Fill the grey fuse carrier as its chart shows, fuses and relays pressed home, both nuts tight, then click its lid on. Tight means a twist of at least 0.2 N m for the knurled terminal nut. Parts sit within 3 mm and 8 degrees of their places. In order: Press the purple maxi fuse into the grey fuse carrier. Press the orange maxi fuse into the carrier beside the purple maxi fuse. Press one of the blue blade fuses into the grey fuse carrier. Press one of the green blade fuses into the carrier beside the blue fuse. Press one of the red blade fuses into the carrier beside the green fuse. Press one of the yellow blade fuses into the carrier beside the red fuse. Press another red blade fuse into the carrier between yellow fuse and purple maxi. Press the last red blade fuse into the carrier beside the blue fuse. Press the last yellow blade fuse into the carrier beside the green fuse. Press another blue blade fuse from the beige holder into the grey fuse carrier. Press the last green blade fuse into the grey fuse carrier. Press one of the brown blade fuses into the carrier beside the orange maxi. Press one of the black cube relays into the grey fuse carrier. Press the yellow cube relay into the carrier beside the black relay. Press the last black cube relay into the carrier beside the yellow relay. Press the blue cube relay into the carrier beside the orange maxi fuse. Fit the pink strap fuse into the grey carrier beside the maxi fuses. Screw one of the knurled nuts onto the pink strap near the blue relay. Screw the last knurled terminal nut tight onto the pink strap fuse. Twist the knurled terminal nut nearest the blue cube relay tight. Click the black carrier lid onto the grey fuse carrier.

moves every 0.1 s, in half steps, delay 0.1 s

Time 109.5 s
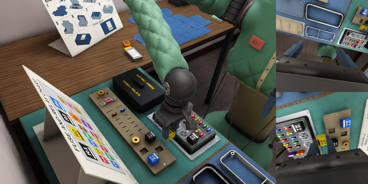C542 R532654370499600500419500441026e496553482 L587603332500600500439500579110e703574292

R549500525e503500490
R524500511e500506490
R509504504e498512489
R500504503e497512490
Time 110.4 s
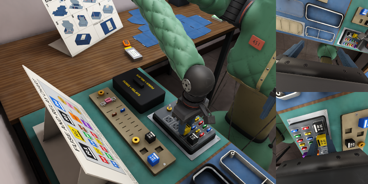C542 R543656375500600501419500441026e497551482 L586603332500600500439500579110e703574292

R500510503
R500516503
R500518503
R500524503
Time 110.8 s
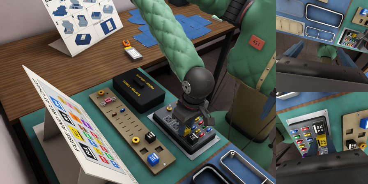C542 R543658375500600501419500441026e497552481 L586603332500600500439500579110e703574292

R500530503
R500534503
R500536503
R500538503
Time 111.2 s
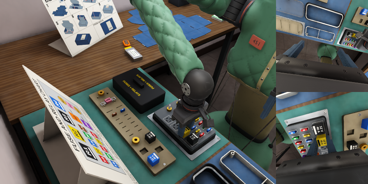C542 R543659375500600501419500441026e497553480 L587603332500600500439500579110e703574292

R500528503
R500518503
R500508503
R500500503
